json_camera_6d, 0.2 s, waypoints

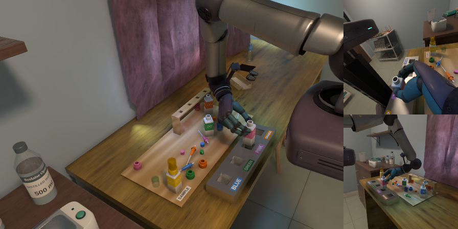R 252 44 867, 71 69 -13, -59 48 -65, 27, tips 15 24 124, 23 66 125, 6 66 125, -10 43 56, -22 42 51. Base. Camera 635, -9 -84 -54
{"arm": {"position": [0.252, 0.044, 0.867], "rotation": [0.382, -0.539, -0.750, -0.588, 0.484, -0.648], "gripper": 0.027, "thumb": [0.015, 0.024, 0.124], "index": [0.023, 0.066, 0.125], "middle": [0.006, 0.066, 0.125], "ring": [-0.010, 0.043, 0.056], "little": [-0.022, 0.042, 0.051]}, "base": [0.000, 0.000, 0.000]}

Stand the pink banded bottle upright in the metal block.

{"arm": {"position": [0.251, 0.045, 0.867], "rotation": [0.382, -0.539, -0.751, -0.588, 0.485, -0.647], "gripper": 0.013, "thumb": [0.016, 0.038, 0.120], "index": [0.023, 0.058, 0.123], "middle": [0.006, 0.059, 0.123], "ring": [-0.010, 0.043, 0.056], "little": [-0.022, 0.042, 0.051]}, "base": [0.000, 0.000, 0.000]}
